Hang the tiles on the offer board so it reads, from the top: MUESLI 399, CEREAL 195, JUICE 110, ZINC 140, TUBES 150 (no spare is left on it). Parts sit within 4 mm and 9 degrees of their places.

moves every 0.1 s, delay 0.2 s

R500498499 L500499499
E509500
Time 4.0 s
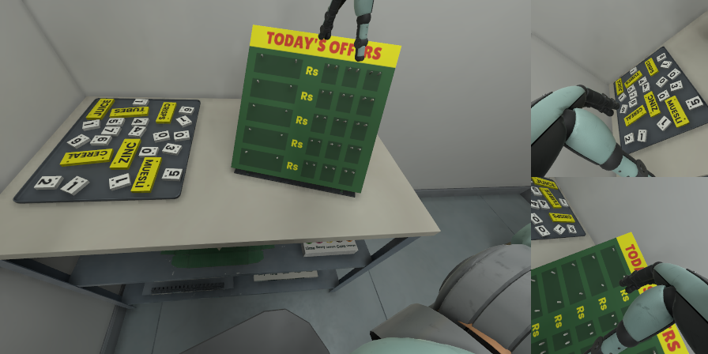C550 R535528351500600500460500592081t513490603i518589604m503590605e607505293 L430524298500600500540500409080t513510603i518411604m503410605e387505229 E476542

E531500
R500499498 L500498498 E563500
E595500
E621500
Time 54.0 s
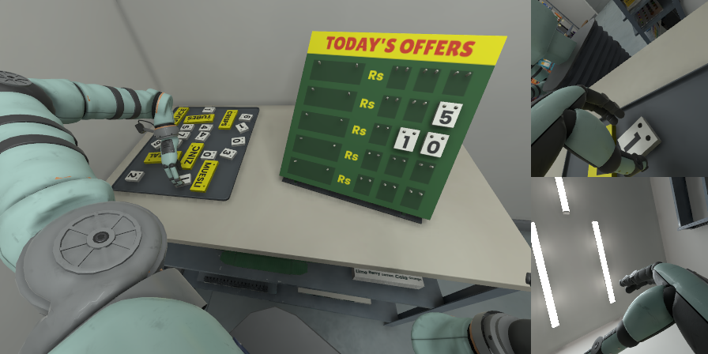C549 R558541255474412539573456448081t513490603i518589604m503590605e560626190 L424611355500600500475500597051t513492605i517429605m504429605e405530319 E539542

L500506499t500491499i500506499m500504499
L500505499t500499500i500501500m500501500
L500503499
L500501499
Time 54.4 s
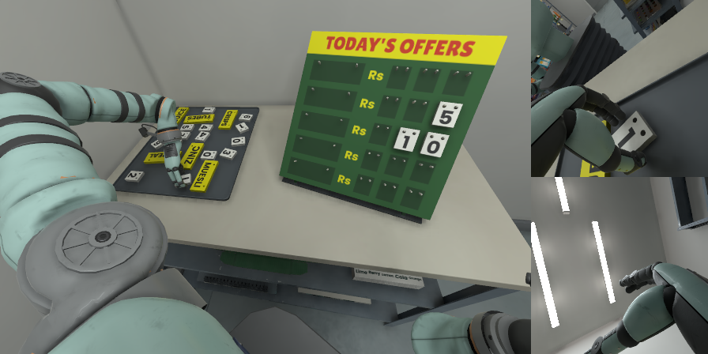C549 R558541255474412539573456448081t513490603i518589604m503590605e560626190 L425615355500600500475500597041t513486604i518434605m504432605e406531321 E539542

hold
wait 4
L501498498
hold
hold
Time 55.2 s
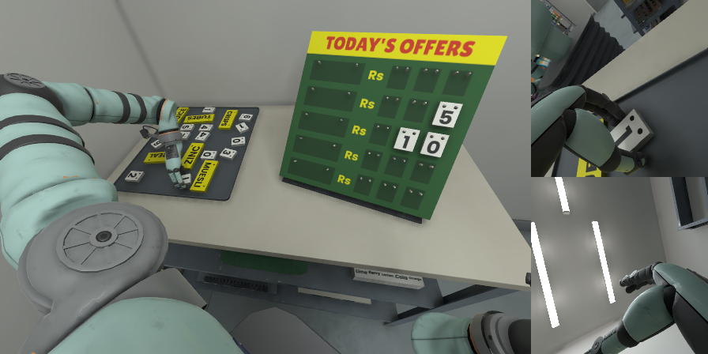C549 R558541255474412539573456448081t513490603i518589604m503590605e560626190 L425616355500600500475500597046t513490605i518431605m504431605e406531321 E539542

Lt500499500i500501500m500501500
L500499498t500496500i500505500m500505500
hold
Lt500496500i500505500m500505500
L500496499t500496500i500505500m500505500
L500493499t500496500i500505500m500505500
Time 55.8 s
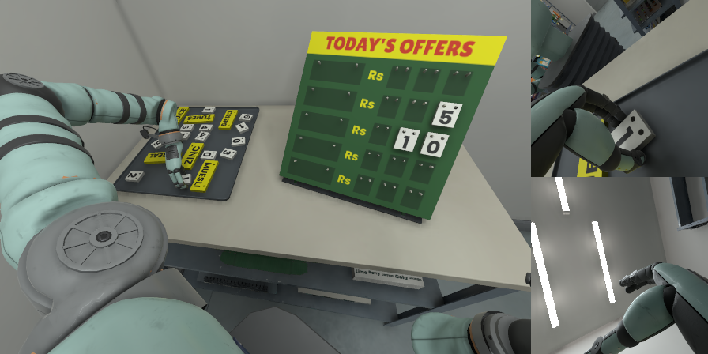C549 R558541255474412539573456448081t513490603i518589604m503590605e560626190 L425616355500600500475500597041t513488605i518434605m504434605e406531321 E539542

L500490499t500501500i500505500m500505500
L502487499t500496499i500502499m500501499
L511485499501503501500t501488498i500506499m500502499
L521484499502508502500t501479496i500509498m500503499
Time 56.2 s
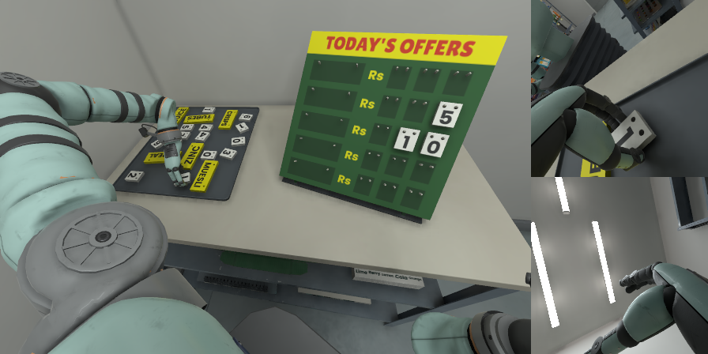C549 R558541255474412539573456448081t513490603i518589604m503590605e560626190 L425614355500600500475500597035t513486605i518438606m504438606e406531320 E539542

L532483498503512503500t501479495i500511497m500505498
L541483497505514504500i499513497m500508498
L550482496506518505500i499514497e516497513
L556481495506521505500e524497519
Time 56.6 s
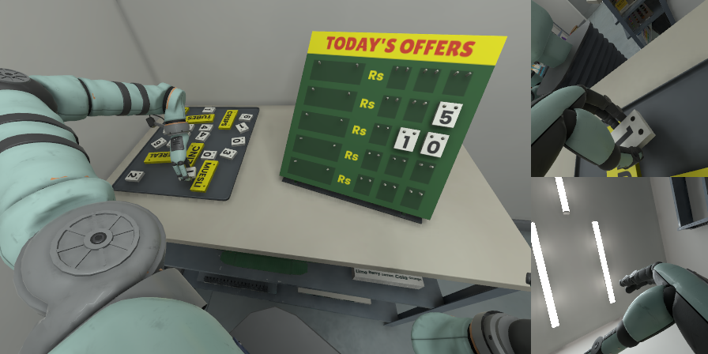C549 R558541255474412539573456448081t513490603i518589604m503590605e560626190 L434607355497600503486496599033t513484604i518438605m504438605e406529320 E539542

L558480494508521505500
L557480492509521506500
L557479490509522506500
L557479489509523506500
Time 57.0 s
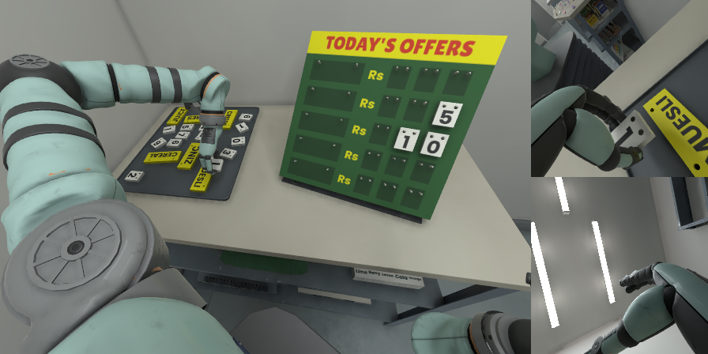C549 R558541255474412539574456448081t513490603i518589604m503590605e560626190 L460598354491598518521484596033t513484604i518439605m504439605e419528330 E539542

L556478489510523506500
L555477489510524506500
L554478489510524506500e557481507
L552478491511524506500e558479501
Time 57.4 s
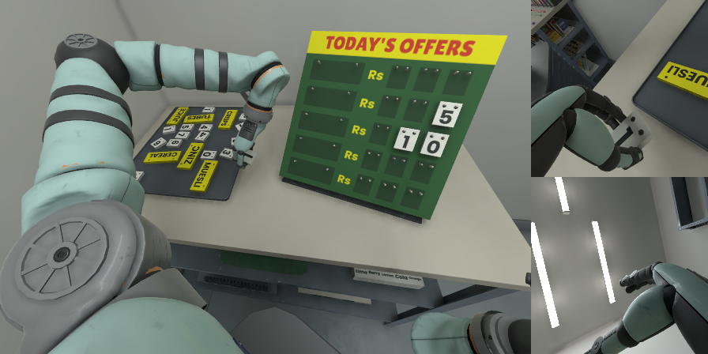C549 R558541255474412539574456448081t513490603i518589604m503590605e560626190 L482591351491594533551476582033t513484604i518439605m504439605e434526336 E539542

L551478492511524507500
L550479493511524507500
L549479494511524507500
L548479495511524507500
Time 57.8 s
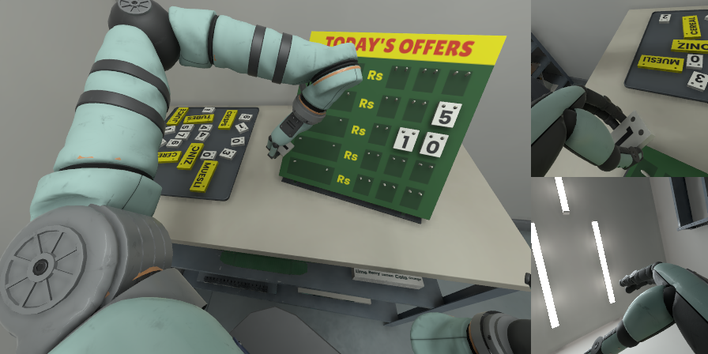C549 R558541255474411539574456448081t513490603i518589604m503590605e560626190 L509580348498585552583472549033t513484604i518439605m504439605e466515336 E539542

L547479497511524507500
L546480498511524507500
L545481500510524507500
L544482502510524507500
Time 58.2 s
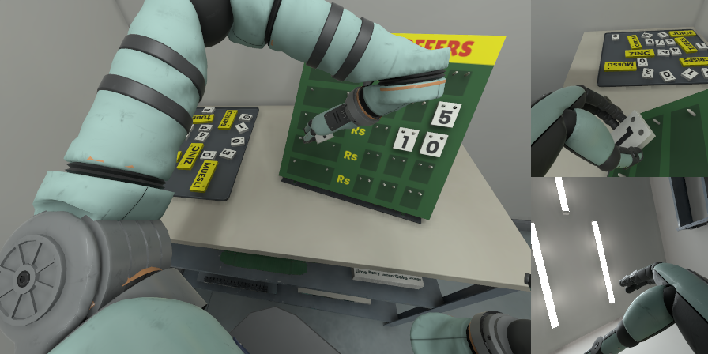C549 R558541255474411539574456448081t513490603i518589604m503590605e559626190 L528572347508577563596477515033t513484604i518439605m504439605e482508329 E539542

L542485504510522507500
L538489507509520506500
L532494510507516505500
L525499511505513504500
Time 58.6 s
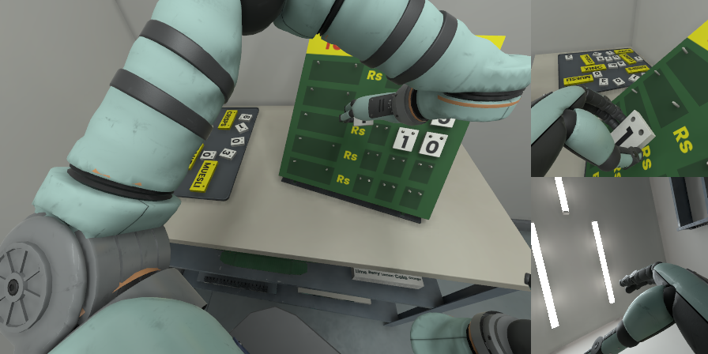C549 R558541255474411539574456448081t513490603i518589604m503590605e559626190 L549565348523569569597490478033t513484604i518439605m504439605e496504318 E539542

L517501509504509503500
L509502507502505502500
L503501504501503500500
hold
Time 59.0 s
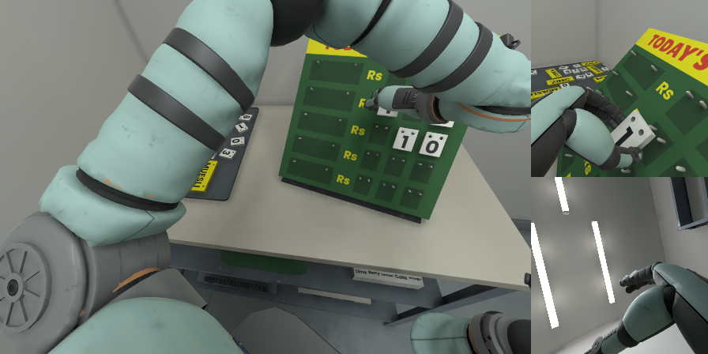C549 R558541255474411539574456448081t513490603i518589604m503590605e559626190 L562564352532565569591500459033t513484604i518439605m504439605e503507314 E539542

hold
hold
L499499500
L499499501
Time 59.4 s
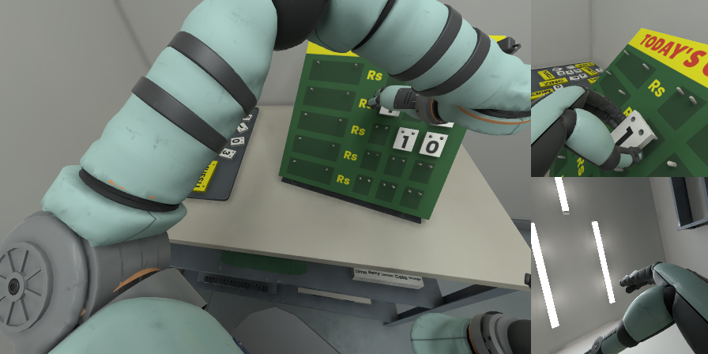C549 R558541255474411539574456448081t513490603i518589604m503590605e559626190 L563564354533564569590500456033t513484604i518439605m504439605e503507314 E539542

L498501502501499500500
L497502504
L499502504501499499500
L500502503
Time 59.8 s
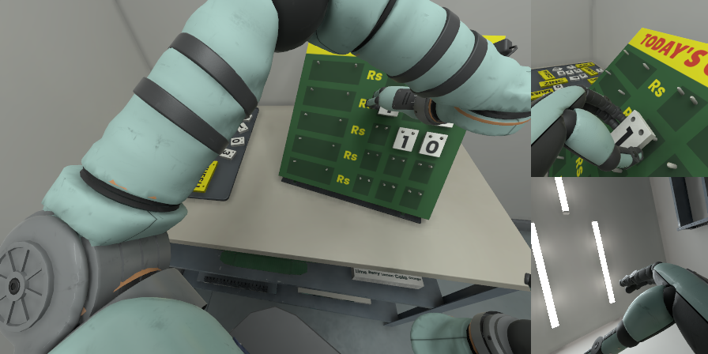C549 R558541255474411539574456448081t513490603i518589604m503590605e559626190 L563565355533564570590501457033t513484604i518439605m504439605e504508314 E539542

L501502503
L501502503
L501502503
L501502503
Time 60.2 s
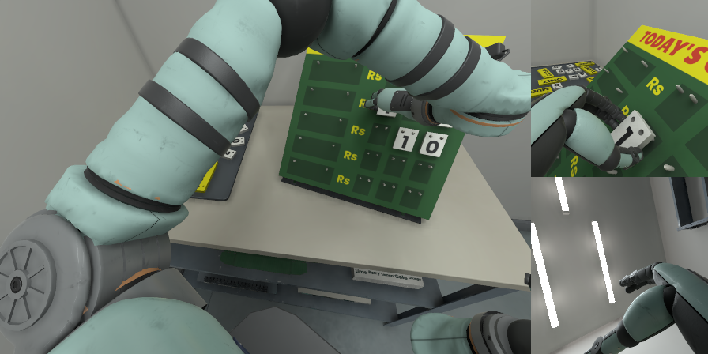C549 R558541255474411539574456448081t513490603i518589604m503590605e559626190 L563566356533563570591500458033t513484604i518439605m504439605e504510315 E539542

L501502503t503480496
L500502503
L500501503
hold
